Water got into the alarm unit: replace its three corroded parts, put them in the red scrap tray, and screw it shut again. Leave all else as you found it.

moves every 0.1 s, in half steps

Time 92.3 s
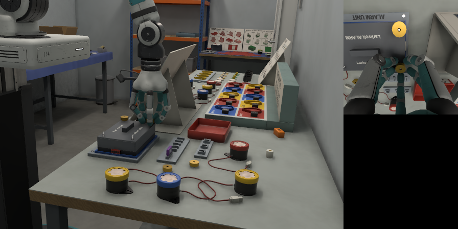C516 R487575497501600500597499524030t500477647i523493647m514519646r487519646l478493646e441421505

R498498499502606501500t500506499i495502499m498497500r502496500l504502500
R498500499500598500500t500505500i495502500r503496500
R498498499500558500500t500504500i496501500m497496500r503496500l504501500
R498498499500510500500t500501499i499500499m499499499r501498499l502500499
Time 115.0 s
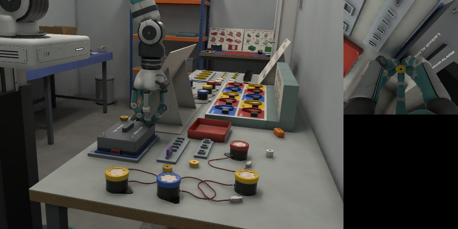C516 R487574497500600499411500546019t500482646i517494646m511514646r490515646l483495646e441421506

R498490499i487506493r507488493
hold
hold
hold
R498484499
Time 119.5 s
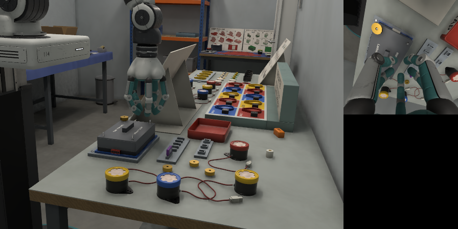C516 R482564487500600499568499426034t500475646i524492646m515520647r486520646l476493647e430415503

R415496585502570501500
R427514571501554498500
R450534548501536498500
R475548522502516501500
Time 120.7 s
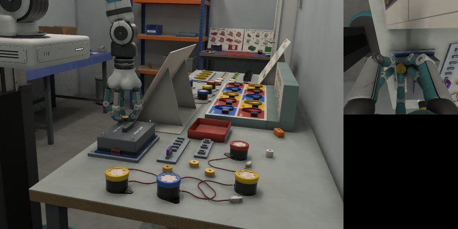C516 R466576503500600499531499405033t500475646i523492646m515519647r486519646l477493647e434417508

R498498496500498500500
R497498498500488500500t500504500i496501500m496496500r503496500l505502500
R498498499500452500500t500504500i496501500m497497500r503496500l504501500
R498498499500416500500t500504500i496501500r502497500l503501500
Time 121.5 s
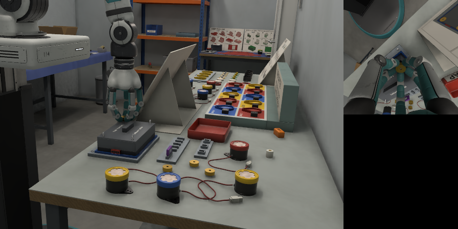C516 R466576502500600499597500476020t500481645i518494646m509515646r490513645l483494646e434416508

R497496501500394500500m493487492
R496496499499394502500i487504493
R497496498499394502500l514505492
R497496498500394500500
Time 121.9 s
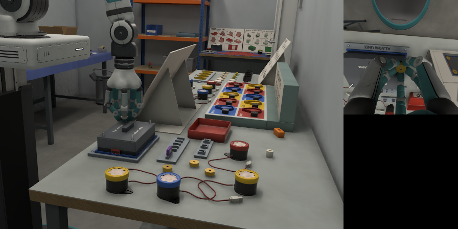C516 R467576502500600499586500551019t500482645i517494646m509515646r490514646l483495646e434416508

R497496498500394500500
R496498499499394502500
R497498501499394502500
R497498498500394500500
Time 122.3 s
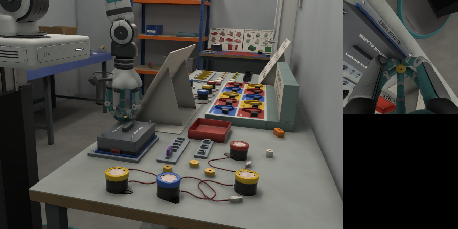C516 R466576503500600499525501597019t500482645i517494646m509515646r490513646l483494646e434416508

R497496498500394500500
R497496498500394500500
R497498498500392500500m494487492l514503492
R497498498500394500500
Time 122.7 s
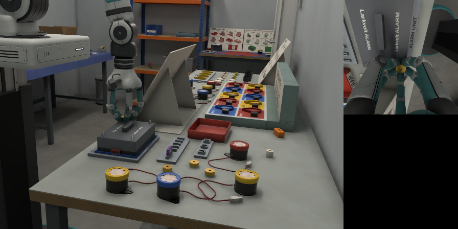C516 R466576503500600500450500586019t500482645i517494646m509515646r490513646l484494646e434416508

R498498499499394502500
R498496499499400502500t500506497i490504495m495490495r506493495l510503495
R498496496500434500500t500502499i497501498m498497498r502498498l504501498
R498496496501470498500t500499500i500500499m500501500r500501500l499500500
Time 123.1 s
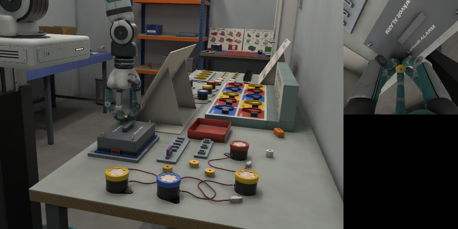C516 R466575502500600499410500544021t500481646i518494646m509516646r489514646l483493646e434416508

Ri501500500
R498498499t500499500i501499500m501500500r500501500
Rl500500499
Rt500498500i502499500m502501500r499501500l499500500
R498498499500508500500m502501499l498500500
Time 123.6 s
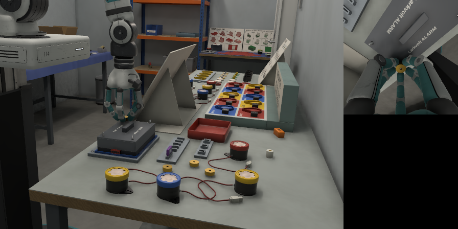C516 R466575503500600500410500543025t500479646i520493646m511517647r488516646l481493646e434416508

R498498499500544500500t500499500l499500500
R498498499500582500500m502501500r499502500l498499500
R497498498500602500500t500499500i501500500
R497498498500608500500r499502500l498500500
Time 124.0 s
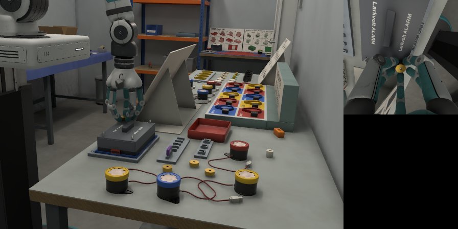C516 R466575502500600500450500586028t500478646i521493646m513518646r487517646l479493646e434416508

R498500499500608500500i501500500r499502500
R498500499501608498500m501501500
R498498499501608498500t500499500
R497498498500608500500t500499501i501500501
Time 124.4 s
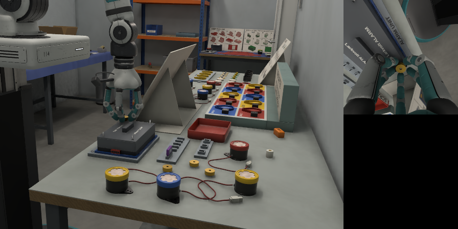C516 R466575502500600500527500596030t500477646i522493646m513519646r486519646l478493646e434416507

R498498499500608500500
R497498501500608500500
R497498501500606500500
R498500499500606500500
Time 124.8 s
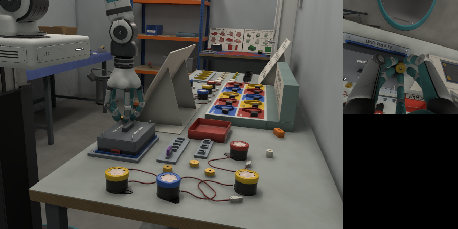C516 R466575503500600500587500549031t500476647i523493647m514519646r486519646l478493646e434416508

R498500499500608500500
R498498499501608498500
R498498499499608497500
R497498498500608500500
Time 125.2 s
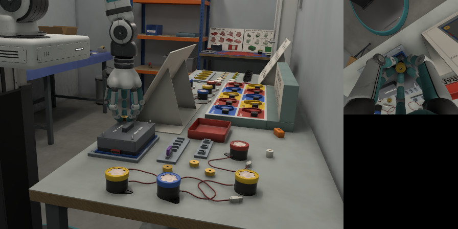C516 R466575502500600499596500472031t500476647i523493647m514519646r486519646l478493646e434416508

R497498498500606500500
R498498499501606498500t500502500i498501500m500499501r501499501l501500501
R498500499501608498500t500505500i495502500m498497501r503497501l504501501
R498500499500600500500t500505500i494502500m497496500r503496500l505501500
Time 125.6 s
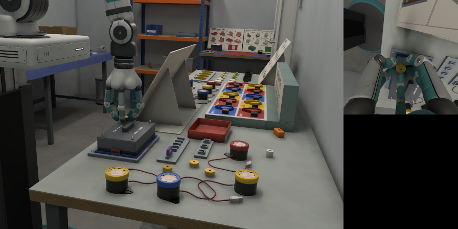C516 R466575502500600500548500413027t500480647i520494647m513518647r487518647l480493647e434416508

R498498499500560500500t500505500m496495500r503495500l505502500
R498498499500512500500t500504498i494502497m496495497r504495497l506502497
R497498498500456500500t500507496i490504494m494492495r507491494l511503494
R498498499500416500500t500508495i488504493m493491493r507490493l512503493
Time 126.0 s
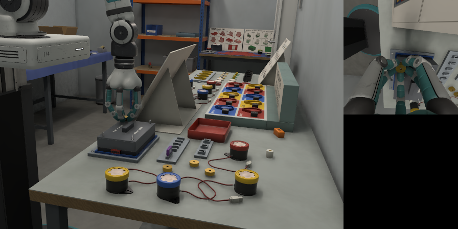C516 R466575502500600499553500415020t500482646i518495647m510515646r489515646l483494646e434416508

R498498499500398500500t500508495i487504492m494490493r507490493l512505493
R498496499500394500500t500509495i486504491m493488492r508489492l513506492
R498496499500392500500i486504492
R497496498500394500500
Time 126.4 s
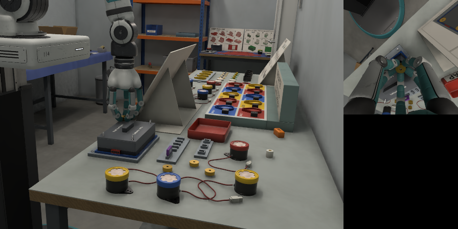C516 R466575502500600499597500477019t500482646i517494646m510515646r489514646l483494646e434416508

R497498498500394500500
R498498499500394500500
R498498499500394500500
R498496499500394500500
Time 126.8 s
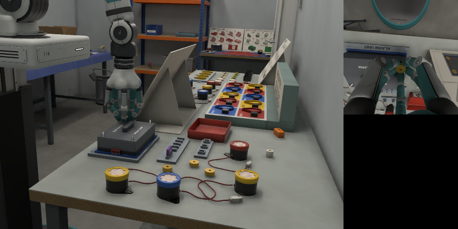C516 R466576502500600500586500551019t500482646i517494646m510515646r490514646l484494646e434416508

R498496499499394502500
R498496499499394502500
R497496501500394500500m494488493l513507492
R496496499500394500500
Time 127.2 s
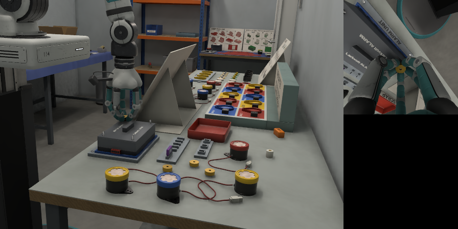C516 R466575503500600499525501597019t500482646i517494646m510514646r490514646l483494646e434416508

R497498498500394500500
R498498499500394500500
R498496499500394500500
R497496498500394500500
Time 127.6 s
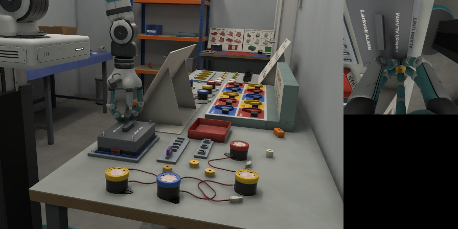C516 R466575502500600499450500586019t500482646i517494646m510514646r490514646l483494646e434416508

R497496498500394500500
R498496499500400500500t500507497i490503495m495491495r506491495l510505494
R498498499500434500500t500502499i496501498m498497498r502497498l504502498
R498498499500470500500t500499500i500500499m500501500r500501500l499500500
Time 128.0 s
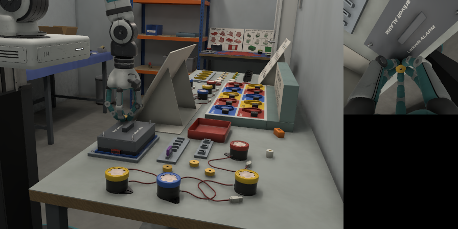C516 R466575502500600500410500544021t500482646i518494646m511515646r489515646l483494646e434416508

Ri501500500
Rt500499500m501500500r500500499l499500500
Ri501500500r500500499
Rt500498499i502499499m502501499r499502499l498499499
Rt500498500
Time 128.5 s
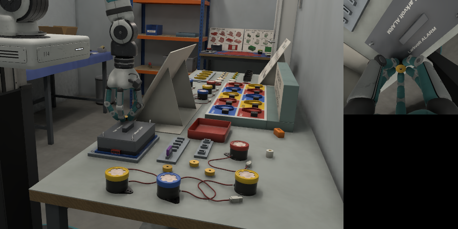C516 R466575502500600500410500543025t500480646i520494646m512517646r488517645l481493646e434416508

R497498498500516500500r499501500
R497498498500556500500i502499501r499501501l498500501
R497498501500592500500t500498500m501501501r499501501l498500501
R497498501500606500500m501501501r499501501
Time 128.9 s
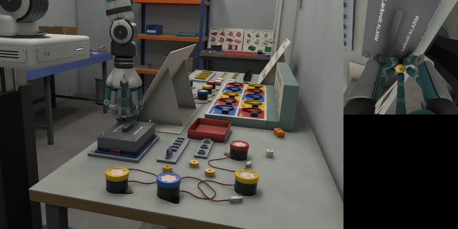C516 R466575503500600500439500579029t500478646i522493646m513518646r487518646l479493646e434416508

R498500499501606498500m501501501
R498500499501608498500
R498498499500608500500m500501500
R498498499500608500500t500500501
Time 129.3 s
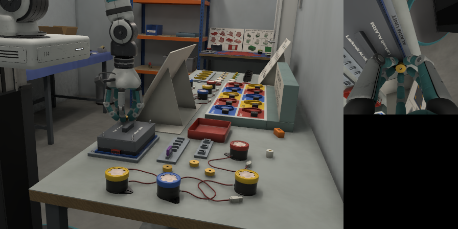C516 R466575503500600500513500599030t500477646i522493646m514519646r487519647l478493647e434416508

R498498499500608500500
R497500498500608500500
R497500498500606500500
R497498501500606500500
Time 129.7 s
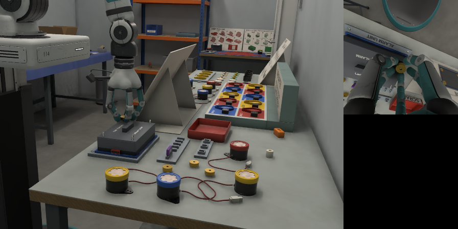C516 R466575502500600500579501561030t500477647i522493646m514519646r487519647l478493647e434416508

R497498501500608500500
R498498499499608497500
R497500498499608497500
R498500499501608498500
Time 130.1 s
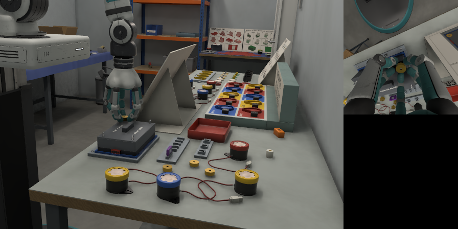C516 R466575503500600499599500486030t500477647i522493646m514519646r487519647l478493647e434416508

R498498499502608501500
R498498499500608500500
R498498499500608500500t500504500i498501500m499498500r501498500l503501500
R496500499501606498500t500506500i496502500m497496500r503496500l505502500
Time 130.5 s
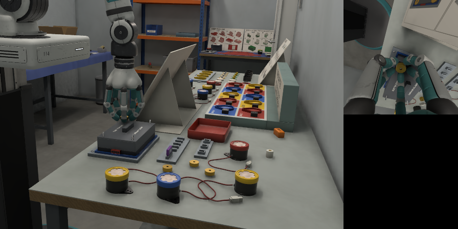C516 R466575503500600500559500420028t500479647i521493647m513518646r487518647l479493647e434416508

R497500498501590498500i495502500r503496500
Rm497496500r503496500l504501500
R498498499500494500500t500504498i496502498m497497498r503496498l504501498
R498498499500442500500t500508495i491504494m494493494r505492494l509503494
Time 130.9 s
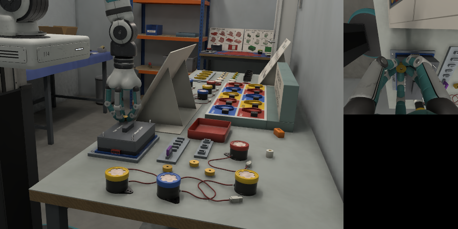C516 R466575503500600500542500409021t500482647i519494647m511516647r489515647l483494646e434416508

R498498499500408500500t500507496i491503495m495493495r505493495l508503495
R498498499500396500500i491502495m495492495r506494495
R498496499500394500500t500508496i489502494m494490494r508492494l509504495
R498496499500394500500t500509495i487502493m493489493r509490493l511505494
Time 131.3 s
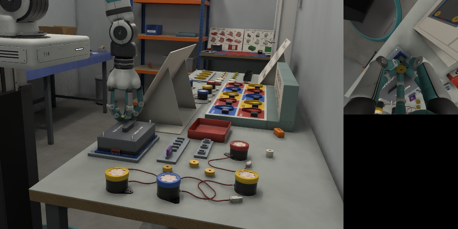C516 R466575502500600500593500463020t500483646i518495646m511516646r489514646l484495646e434416508

R498496499500394500500t500510495i486502493m493488493r510490493l512505493
R498498499500394500500r510490492
R497496501500394500500
R497496501500394500500
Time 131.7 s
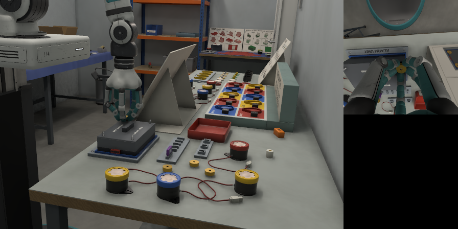C516 R466575502500600500592500539020t500483646i517495646m511515646r489514646l484495645e434416508

R496496499500394500500
R496496499500394500500
R496496499500394500500
R497496501500394500500
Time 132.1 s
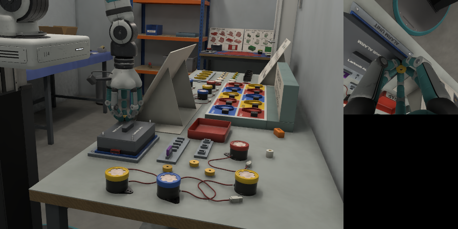C516 R466575502500600500538500592020t500483646i517495646m511515646r489514646l484495645e434416508

R496496499500394500500
R496496499499394502500
R496496499499394502500
R496498499500394500500
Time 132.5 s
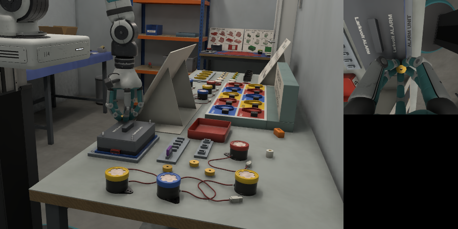C516 R467575503500600499462501593020t500483646i517494646m511515646r489514646l484495645e434416508

R496498499500394500500
R494496498500394500500i486502492m492489493r510491493
R494496498500408500500t500506497i492501496m495493496r506495496l507503496
R494498498500444500500t500501499i499500499m499499499r501499499l501501499
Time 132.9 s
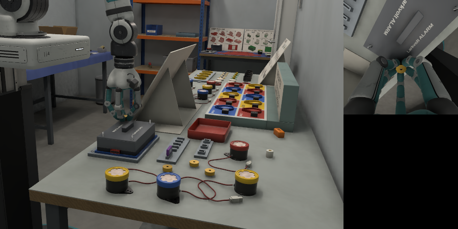C516 R466575503500600499412501547020t500483646i518494646m511515646r489514646l484495646e434416508

R496498499500478500500t500499500i501500500m500501500r499500500l499500500
Rm501501500r500501500
Rr500501500
Rt500500499i501500500m501501500l499500500
Rt500497500i503499500m502502500r499503500l497500500
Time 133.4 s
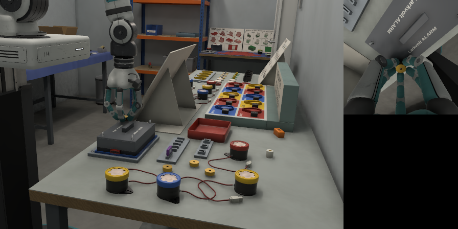C516 R466575503500600499410501543024t500480647i520494646m512517646r488516646l482494646e434416508

Rt500497499m501501500r499502500l497500499
R497498498500524500500i501500500
R498498499500566500500l499499500
R498498499500596500500t500499500i501500500m500501500r499501500l499499501
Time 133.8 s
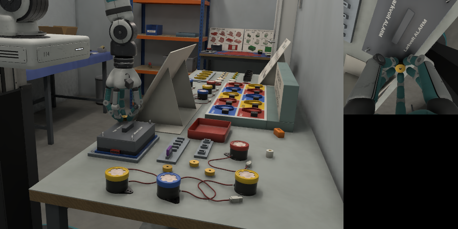C516 R466575503500600499427500569028t500478646i521493646m513518646r487518646l479494645e433416508

R498498499501606498500l499499501
R498498499501608498500t500499501m501501501
R498498499500608500500
R498498499500606500500l499500500
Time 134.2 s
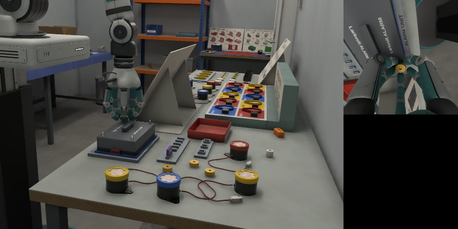C516 R466575503500600499497501600031t500476647i522493646m514519647r486518646l478493646e433416508

R498500499500606500500
R497500498500608500500r500501501
R498498499501608498500
R498498499501608498500
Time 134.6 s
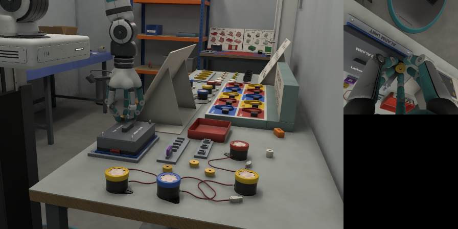C516 R466575503500600500569500572031t500476647i522493646m514519647r486519647l478493646e433416508

R498498499500608500500
R498498499500608500500
R498498499500606500500
R497500498500606500500
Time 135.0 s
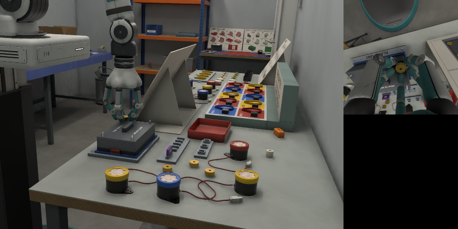C516 R466575503500600499600500502031t500476647i522493646m514519647r486519647l478493646e433416508

R497500498501608498500
R498498499501608498500
R498498499500608500500
R498498499500608500500t500504500i497501501m497497500r502496500l503501501
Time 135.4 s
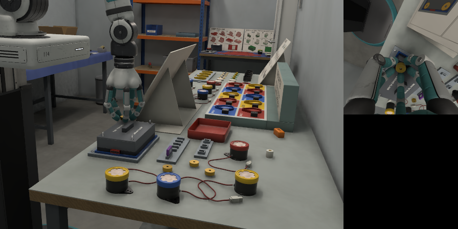C516 R466575502500600500571500430031t500477647i522493646m514519647r486519647l478493646e434416508

R497498501500608500500t500505500i496501501m497496500r503495500l504501501
R496498499500582500500t500506500i495501500m496496500r504495500l505501500
Rt500502499i497501498m498498498r502497498
R497500498500482500500t500504497i493502496m495494496r504494496l507502496
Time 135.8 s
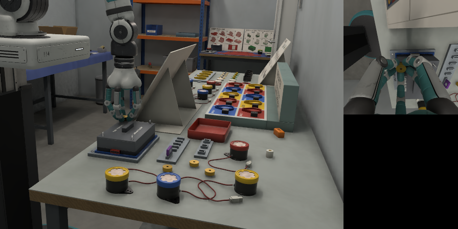C516 R466575503499600500534500406022t500481647i519494647m512516647r489516647l482494647e433416508

R498500499500434500500t500508495i488504493m492489493r507489493l511504493
R498498499500404500500t500510495i486504492m491487492r509488492l513505492
R498496499500394500500
R497496501500394500500i487503493
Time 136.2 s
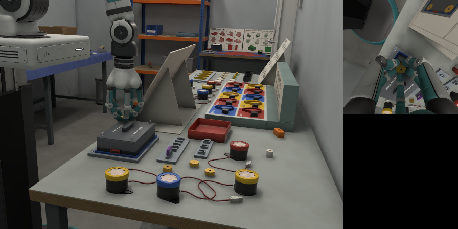C516 R466575502500600499586500449020t500482646i517495645m511515646r489514646l483494646e434416508

R497496501500394500500
R497496498500394500500
R497496498500394500500i488503494
R498496499500394500500
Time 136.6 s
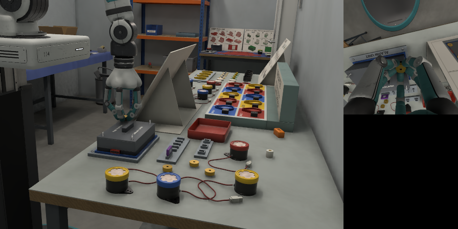C516 R466575502500600499597500524020t500482646i517495646m511515646r489514646l483494646e433416508

R498498499500394500500
R497498501500394500500
R497496501500394500500
R497496498499394502500
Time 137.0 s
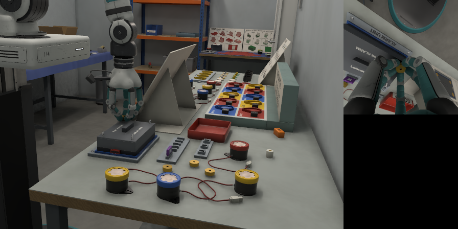C516 R466575503500600500552500585020t500482646i517495646m511514646r489514646l483494646e434416508

R497496498499394502500r510490493
R497496501500394500500
R497496501500394500500
R497496498500394500500
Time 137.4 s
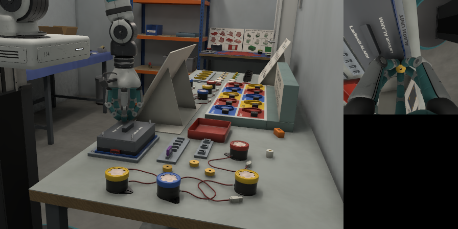C516 R466575503500600499477501597020t500482646i517494646m511514646r489514646l483494646e433416508

R497496498500394500500
R496496499500394500500
R497498501500394500500
R498498499500414500500t500505498i494502497m496494497r505495497l506502497
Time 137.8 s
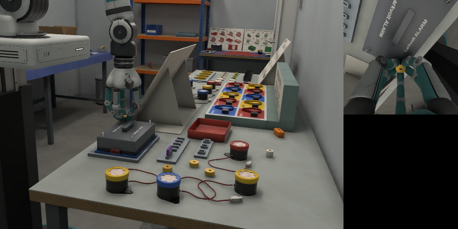C516 R466575503500600500416500555020t500482646i517494646m511514646r489514646l483494646e433416508

R497496498500452500500t500501500i500501500m499500500r499500500l500501500
R497496498500484500500t500499500i501500500m500501500l499500500
R497498498500496500500r500501500
Rt500499499i501500499m501500499l500500499
